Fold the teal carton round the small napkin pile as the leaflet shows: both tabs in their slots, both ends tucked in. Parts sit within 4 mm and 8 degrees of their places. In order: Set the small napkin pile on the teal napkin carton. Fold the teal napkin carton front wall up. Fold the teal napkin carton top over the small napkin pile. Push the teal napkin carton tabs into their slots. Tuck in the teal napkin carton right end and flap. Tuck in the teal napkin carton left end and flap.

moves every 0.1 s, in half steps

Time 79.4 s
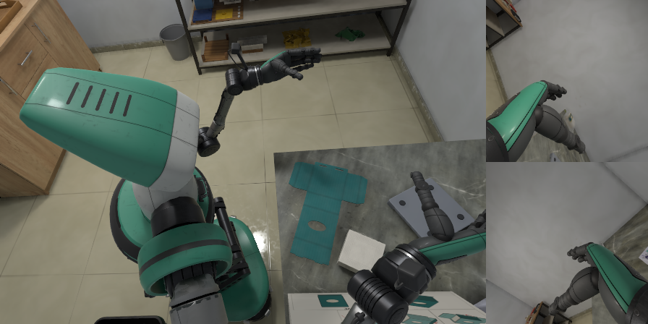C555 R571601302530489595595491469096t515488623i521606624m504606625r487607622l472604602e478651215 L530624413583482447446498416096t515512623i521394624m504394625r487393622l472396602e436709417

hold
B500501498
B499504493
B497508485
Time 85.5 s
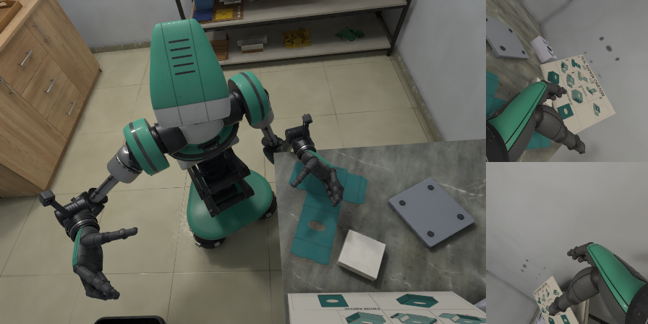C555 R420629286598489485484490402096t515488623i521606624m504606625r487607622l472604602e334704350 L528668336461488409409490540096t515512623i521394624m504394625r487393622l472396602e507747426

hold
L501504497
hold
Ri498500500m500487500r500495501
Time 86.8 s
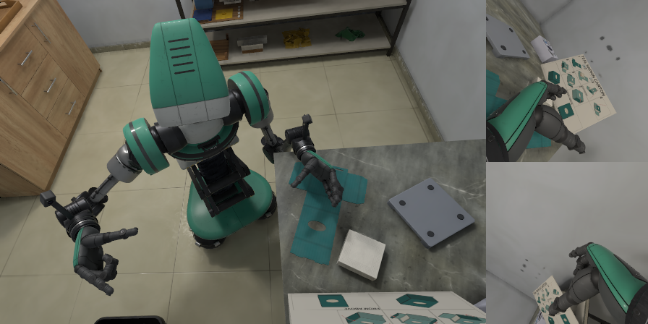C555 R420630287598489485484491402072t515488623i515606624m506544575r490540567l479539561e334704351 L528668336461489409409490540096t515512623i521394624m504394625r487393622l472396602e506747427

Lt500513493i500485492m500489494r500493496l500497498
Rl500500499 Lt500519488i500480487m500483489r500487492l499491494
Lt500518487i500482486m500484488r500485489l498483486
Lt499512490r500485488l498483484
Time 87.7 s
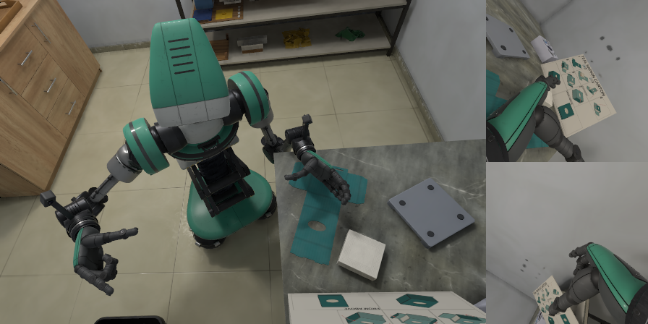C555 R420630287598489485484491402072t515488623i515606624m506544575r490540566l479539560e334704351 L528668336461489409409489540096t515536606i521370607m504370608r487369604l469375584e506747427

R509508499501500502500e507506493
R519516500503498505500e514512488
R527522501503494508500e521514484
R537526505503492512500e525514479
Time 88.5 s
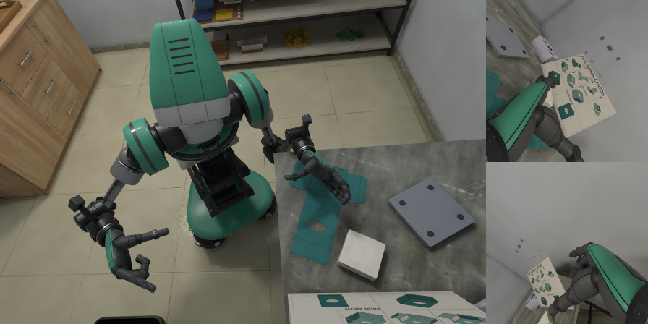C555 R437641289600506496497492400072t515488623i515606624m506544575r490540566l479539560e345709342 L528668336461489408409489540096t515536606i521370607m504370608r487369604l469375584e506747427

R597534546494476530500e559500455
R604532561489472534500e564492451
R606532574484470537500e570482450
R605530584479470540500e573472450
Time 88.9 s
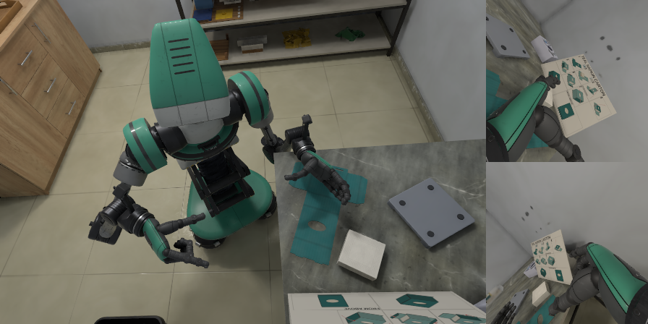C555 R459650302594531514519486403072t515488623i515606624m506544575r490540566l479539560e358708331 L528668336461489408409489540096t515536606i521370607m504370608r487369604l469375584e506748427

R600530595473470544500e575460454
R589534600470470546500e573450457
R577536600466470546500e570444464
R566540593462472548500e569438470
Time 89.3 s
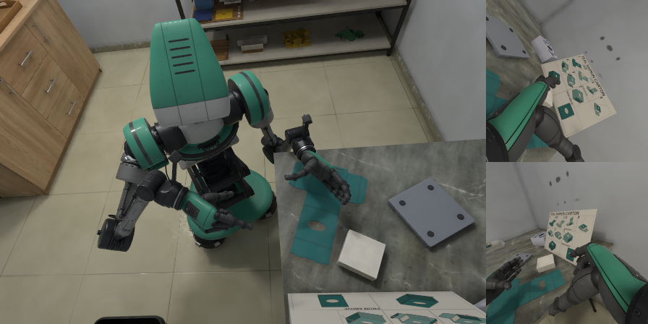C555 R476657321577559522542478412072t515488623i515606624m506544575r490540566l479539560e374698322 L528668336461489408409489540096t515536606i521370607m504370608r487369604l469375584e506747427

R551542586460476548500e563434476
R536542574459480543500e556434483
R525540560460482541500e548436490
R516538547463486538500e542440494
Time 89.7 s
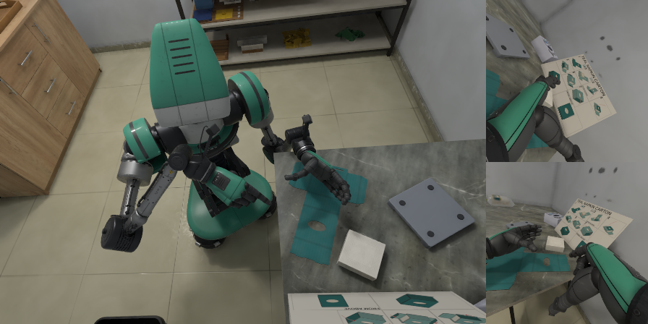C555 R486669339545589508566472431072t515488623i515606624m506544575r490540566l479539560e386683318 L528668336461489408409489540096t515536606i521370607m504370608r487369604l469375584e506748427

R509532535467490534500e535444499
R503528527471492529500e527454501
R499520517476494523500e521464503
R499514510484496515500e514474503
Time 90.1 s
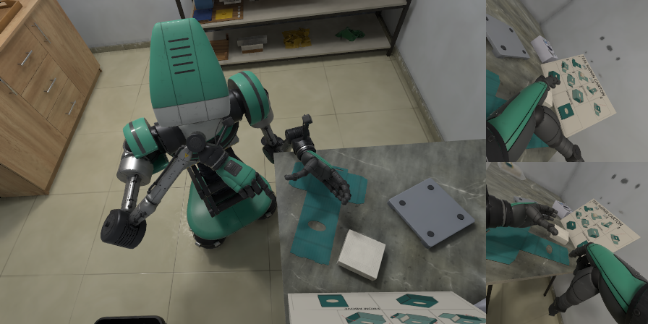C555 R486675344525596489576473441072t515488623i515606624m506544575r490540566l479539560e393673318 L528668336461488409409490540096t515536606i521370607m504370608r487369604l469375584e506747427

R499510506489498509500
hold
hold
hold
hold
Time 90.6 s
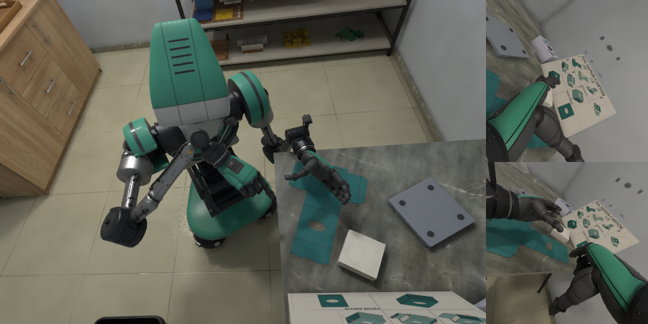C555 R486677345521597484578474443072t515488623i515606624m506544575r490540566l479539560e394671319 L528668336461489409409489540096t515536606i521370607m504370608r487369604l469375584e506747427

hold
Le528496517
Le558488538
Le573480550
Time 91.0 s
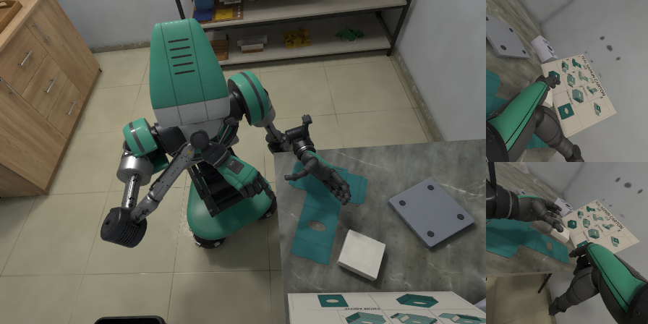C555 R486677345521597485578474443072t515488623i515606624m506544575r490540566l479539560e394671319 L528668336461489408409489540096t515536606i521370607m504370608r487369604l469375584e512746431

Le574472552
Le572466551
Le569462551
Le565456548
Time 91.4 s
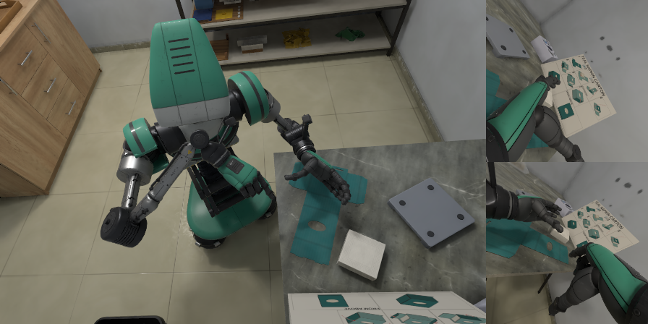C555 R486676345521596485578474443072t515488623i515606624m506544575r490540566l479539560e394671319 L528668336461489408409489540096t515536606i521370607m504370608r487369604l469375584e528739442

Le561452546
Le557446544
Le555442540
Le551438538
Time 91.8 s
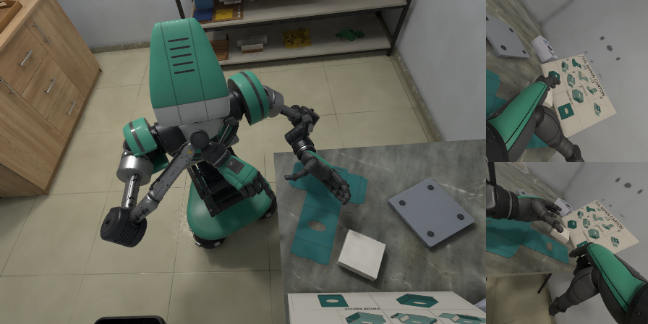C555 R486677345521597485578474443072t515488623i515606624m506544575r490540566l479539560e394671319 L528668336461489408409489540096t515536606i521370607m504370608r487369604l469375584e540728451

L501500502e540446531
Le521470517
hold
hold
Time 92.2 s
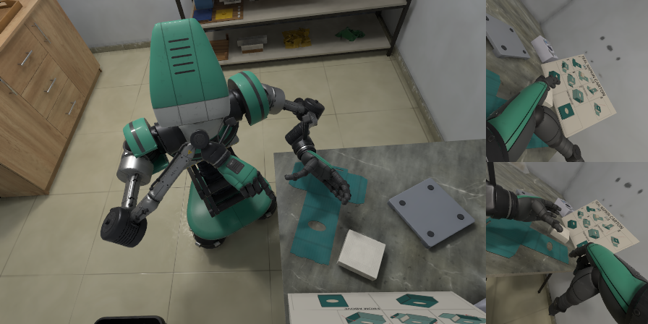C555 R486677345521597485578474443072t515488623i515606624m506544575r490540566l479539560e394671319 L528668336461489408409489540096t515536606i521370607m504370608r487369604l469375584e546721455

L502498496503500498500t500498502i500504503m500502502r500502502l501501502
L506498494508500495500t500492507i500510507m500508507r500508507l502506507
L510500489513502491500t500489509i500509507m500509508r500509508l502507508
L513500484520502487500t500492506i500504502m500501500r500506505l501504504
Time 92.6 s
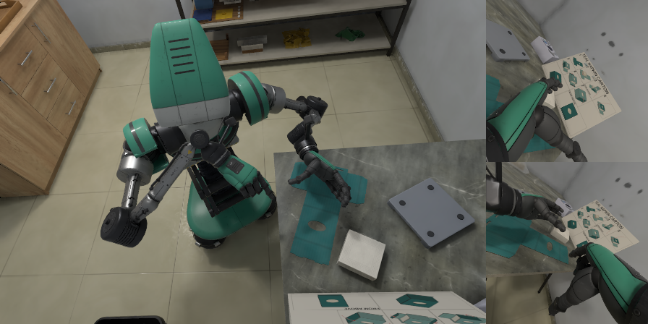C555 R486676345521596484578474443072t515488623i515606624m506544575r490540566l479539560e394671319 L529669334460497408409491540096t515528613i521379614m504377615r487377611l471381591e548717454

L519498478525502484500t500503498i500500501m500501501r500501501l500502502
L522498476530504483500t500502499i500503503m500504504r500503503l500503502
L524500475531504482500t500501500m500504504
L524500475530502480500t500497502m500504503r500503502
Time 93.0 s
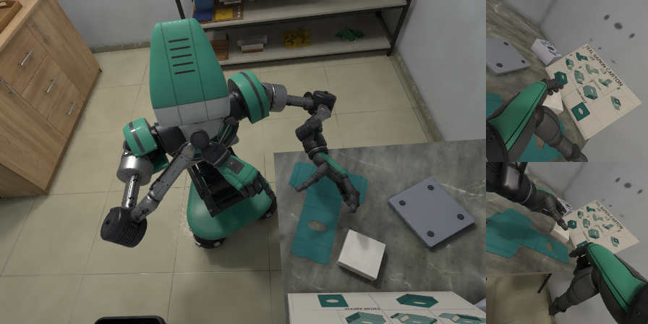C555 R486676345521596484578474443072t515488623i515606624m506544575r490540566l479539560e394671319 L534670329459522411409494540096t515528614i521382617m504380617r487380614l472387596e555705450

L523498473530502480500t500497502m500502501
L522498471531502482500t500495503i500503501m500502501
L522500471531502482500t500485507i500509504m500506502
L521504470530502480500t500499501i500499500m500501500
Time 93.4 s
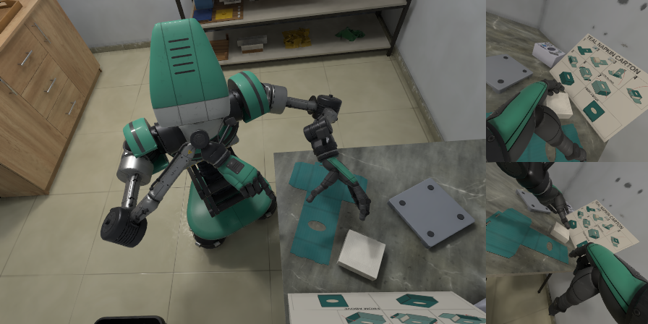C555 R486677345521597484578474443072t515488623i515606624m506544575r490540566l479539560e394671319 L538671324462544419409497541096t515521618i521386619m504383619r487381614l472388596e557700438

L521504470530502480500
L523506469532502479500t500506497m500497499e499468443
L524506468531504482500i500499499
L524506468531504482500
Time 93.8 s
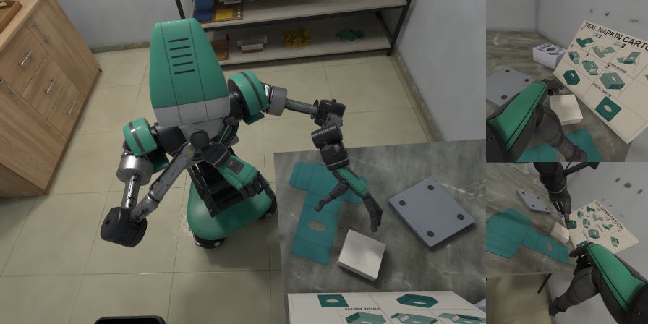C555 R486676345521596484578474443072t515488623i515606624m506544575r490540566l479539560e394671319 L544673317468567433410500543096t515524617i521382617m504382618r487381614l472388596e557694426

L524508468530502480500
L523506469530502480500
L521508467530502480500
L523512466530502480500
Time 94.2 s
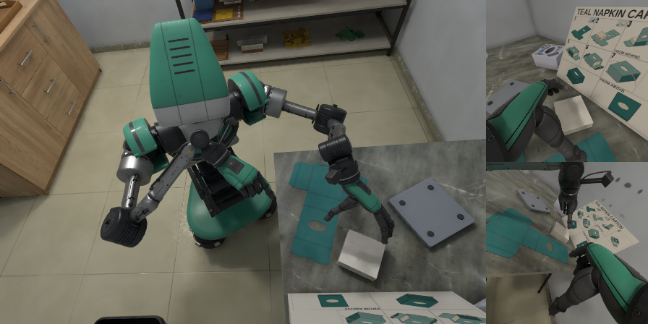C555 R486677345521597484578474443072t515488623i515606624m506544575r490540566l479539560e394671319 L550676310479586454411503546096t515524616i521382617m504382618r487381614l472388596e553687413

L526516464530502480500
L526520464528502481500
L525524465526502481500
L521522470521502484500
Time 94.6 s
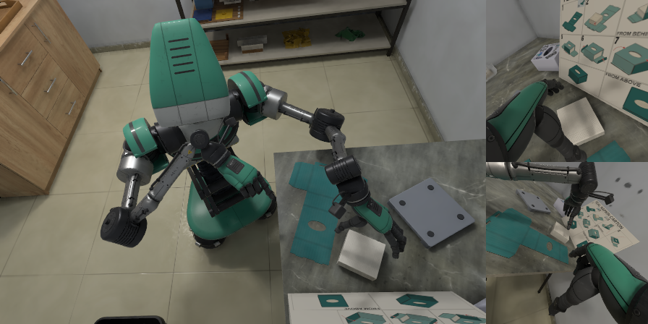C555 R486677345521597484578474443072t515488623i515606624m506544575r490540566l479539560e394671319 L556681303490596473413505548096t515524616i521382617m504382618r487381614l472387596e548681402

L515516479515500490500
L510512486510500493500
hold
L502500499
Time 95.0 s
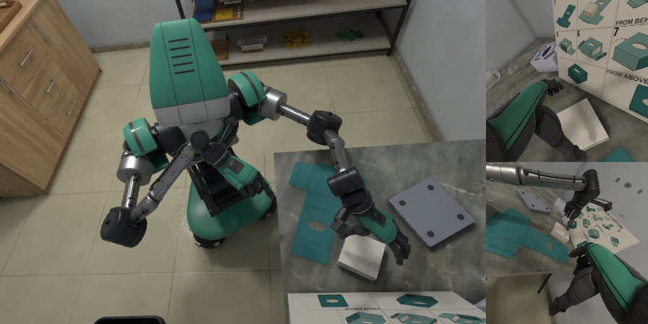C555 R486677345521597485578474443072t515488623i515606624m506544575r490540566l479539560e394671319 L558683300494598480413505549096t515524616i521382617m504382618r487381614l472387596e545679398

hold
hold
L497510502
L494522502
L494536502
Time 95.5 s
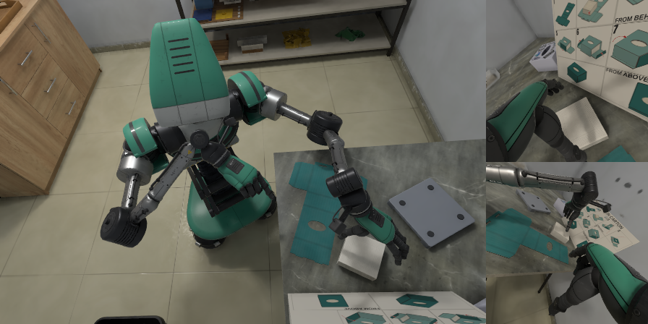C555 R486677345521597485578474443072t515488623i515606624m506544575r490540566l479539560e394671319 L557685301494598479413505549096t515524616i521382617m504382618r487381614l472387596e545680399

L494544502
L496542501e508518512
L498538501e508514512
L498534501
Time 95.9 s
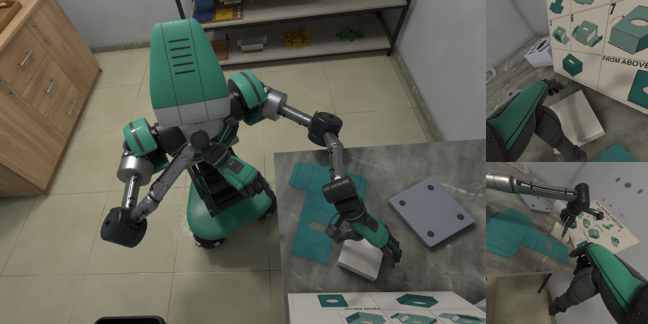C555 R486677345521597485578474443072t515488623i515606624m506544575r490540566l479539560e394671319 L556693301494598479413505549096t515524616i521382617m504382618r487381614l472387596e547684401

L499530503
L500520500
L500514500
hold
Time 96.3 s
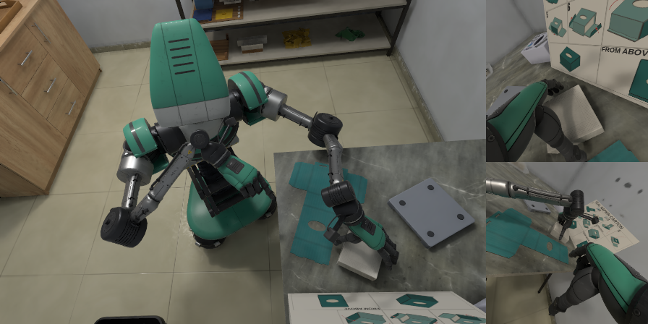C555 R486676345521597485578474443072t515488623i515606624m506544575r490540566l479539560e394671319 L556700301494598479413505549096t515524616i521382617m504382618r487381614l472387596e547687402

hold
hold
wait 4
Lt500495503i500506504m500505504r500506504l500512508
Lt500489507i500511507m500511507r500511507l500516510
